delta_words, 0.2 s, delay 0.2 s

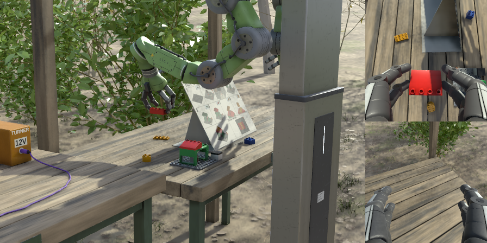R 458 296 2661, -43 58 70, 85 -1 53, 126, tips 18 -74 147, 18 74 147, -18 74 147, -18 -74 147. L -80 405 2150, 24 90 37, 84 0 -54, 57, tips 18 37 146, 18 -36 147, -18 -38 146, -18 37 146. Base. Camera 585, 0 21 98, 100 0 0

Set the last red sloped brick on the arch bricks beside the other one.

R right 0 tipaway 0i500500500m500500500r500500500 L right 1 tipaway 0 open 1t500500500i500500500m500515498r500486497 B484500500
